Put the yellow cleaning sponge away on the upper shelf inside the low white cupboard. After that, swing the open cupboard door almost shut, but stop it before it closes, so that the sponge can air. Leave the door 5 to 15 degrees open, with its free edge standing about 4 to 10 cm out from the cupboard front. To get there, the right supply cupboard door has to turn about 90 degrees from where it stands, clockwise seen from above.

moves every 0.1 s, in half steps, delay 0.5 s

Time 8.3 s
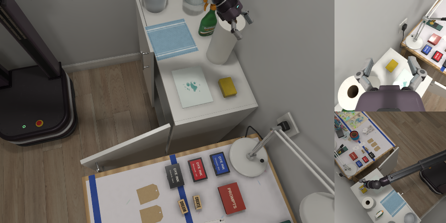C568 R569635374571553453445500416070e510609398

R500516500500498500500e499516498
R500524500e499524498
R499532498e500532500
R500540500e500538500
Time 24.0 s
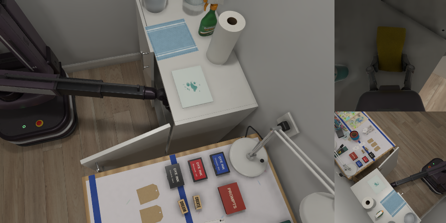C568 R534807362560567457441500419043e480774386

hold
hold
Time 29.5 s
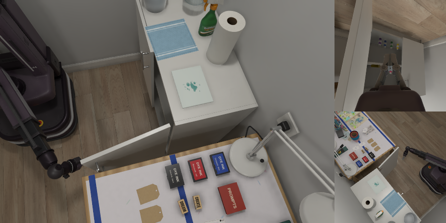C568 R403810296553575540433509573000e362774296

R552498470
R532498488
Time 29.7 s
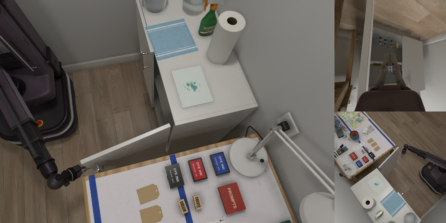C568 R405810287551573546430505571000e366774285

R510498498500500500500
hold
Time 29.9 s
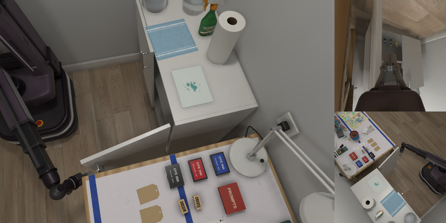C568 R407809280549572549427503569000e371774274

hold
R511500506
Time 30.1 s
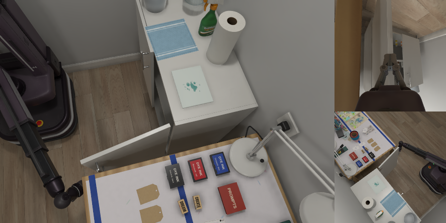C568 R415809272546571553424501565000e378774266

R523500512
R535500519
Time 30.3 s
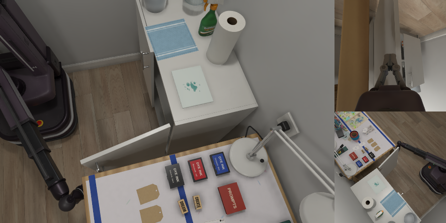C568 R419809270546571554424500565000e382774264

R541500528
R528500547500504500500
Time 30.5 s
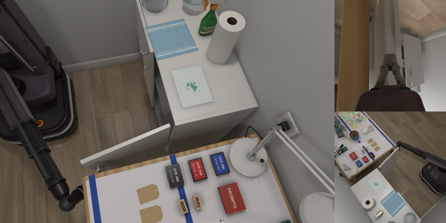C568 R419808270546571554424500565000e382774264

R507498565500508500500
R486498581500510500500
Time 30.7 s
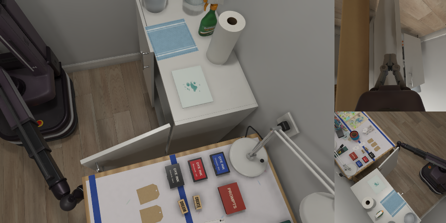C568 R421809271546571554424500565000e383774265

R473498587500514500500
R472498589500516500500
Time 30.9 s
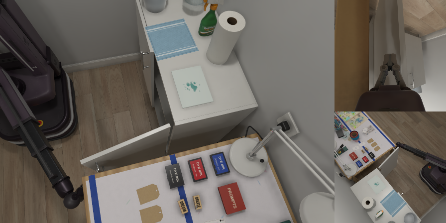C568 R425809274546571554424500565000e386774267

R477500590500516500500
R482500592501516502500
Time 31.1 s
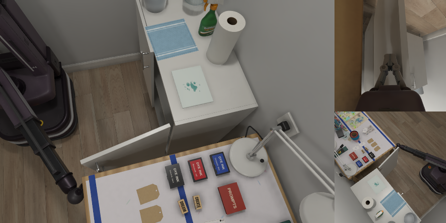C568 R427809279547571553425500566000e389774271

R486500594501516502500
R492498594500516500500
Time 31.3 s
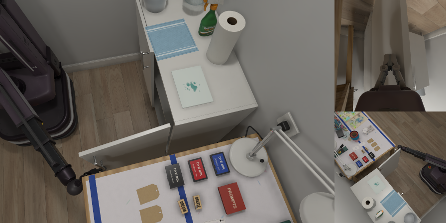C568 R425809289549571551428500570000e386774280

R496498594500516500500
R503500593500516500500
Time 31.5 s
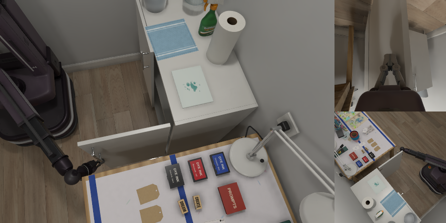C568 R422808298553571547433500574000e381774291

R507500593500516500500
R514498593500516500500
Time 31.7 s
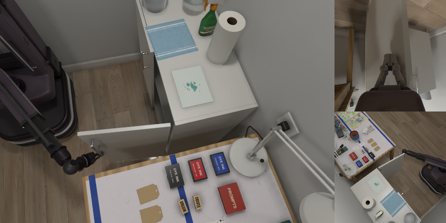C568 R420809309555571544438500578000e377774302

R517498591500516500500
R523500589500516500500
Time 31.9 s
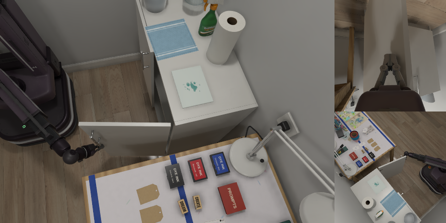C568 R420809319558571541443500582000e374774314

R527498589500516500500
R533500588500516500500
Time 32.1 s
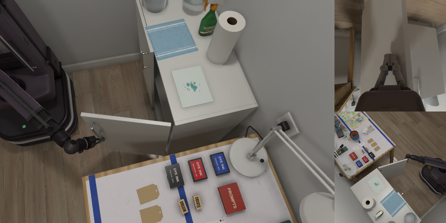C568 R420809330560571537448500585000e372774325

R540500587501516502500
R545500585500516500500
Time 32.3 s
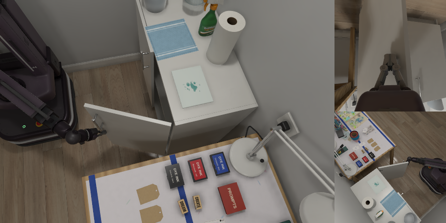C568 R422809340563571533453500589000e371774336

R548498581500516500500
R553498579502516499500
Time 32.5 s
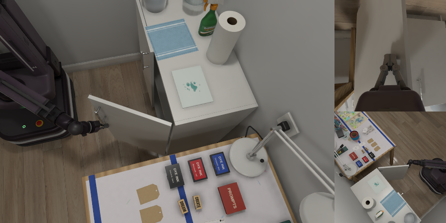C568 R425809350565571529459500591000e371774346

R558498575502516499500
R559500568500514500500
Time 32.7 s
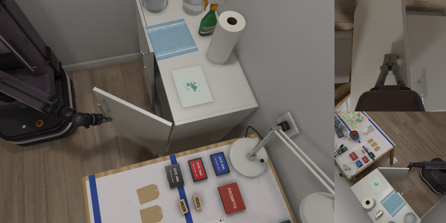C568 R429809360566571524465500594000e373774356

R560500560500514500500
R557500553500514500500
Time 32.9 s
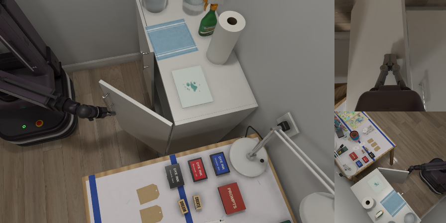C568 R434809369568571520471501596000e376774366

R552500547500512500500
R548498538500510500500
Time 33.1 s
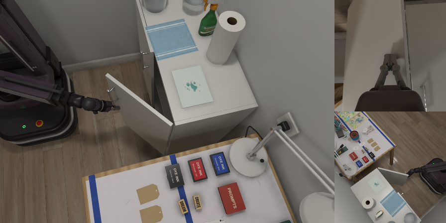C568 R440809378569571516477500597000e381774374

R543498531500508500500
R538498527500508500500
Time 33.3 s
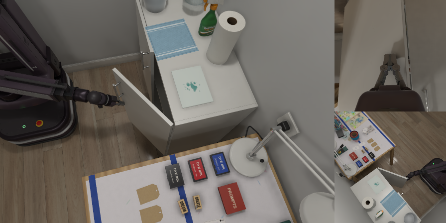C568 R446809385570571512483500598000e386774382

R534500522500508500500
R527500516
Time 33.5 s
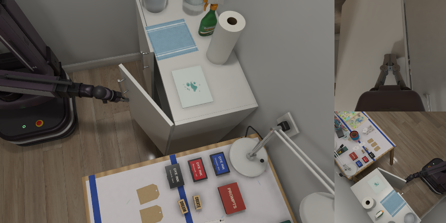C568 R453809391570571508488500599000e392774389

R524498513502504499500
R518498510502504499500
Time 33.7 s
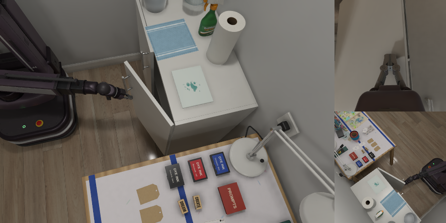C568 R458809395570571506492501600000e397774393

R513500509
R510500507500502500500
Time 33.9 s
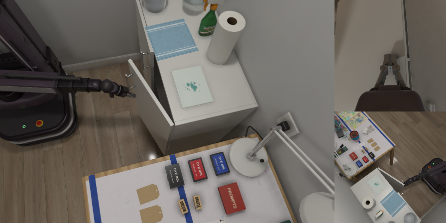C568 R462809398571571503495501600000e402774397

R508500503
hold
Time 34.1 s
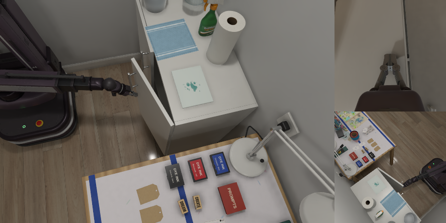C568 R465809400571571502496500600000e405774399

hold
hold
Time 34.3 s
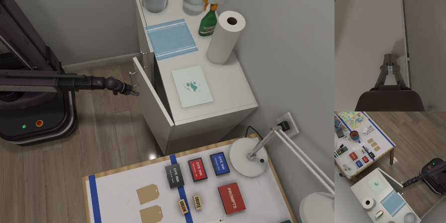C568 R467808401571570502498500600000e407774400

R481500491
R463500482500500500519
